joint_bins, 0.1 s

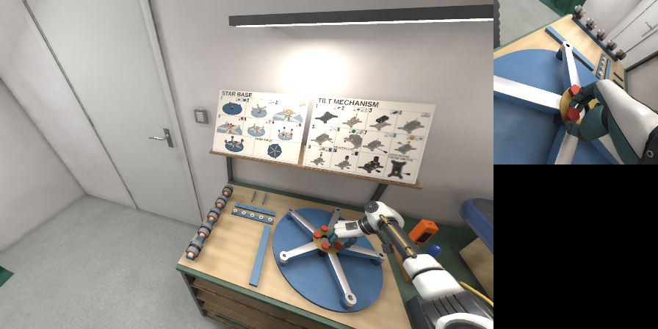R joints 9 51 71 86 -78 -81, 381 -490 115, 1 -1 -100, 48 88 0, 24, tips 15 28 124, 24 67 125, 6 66 125, -10 40 66, -22 39 60. Torso joints 437. Base. Head -13 35. Camera 77 -26 817, 80 -18 -58, -22 -98 0

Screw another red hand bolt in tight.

129 127 127 127 126 128 30 129 137 126 127 124 127 128 126 127 128 128 127 129 129 127 128 128 128 128 128 128
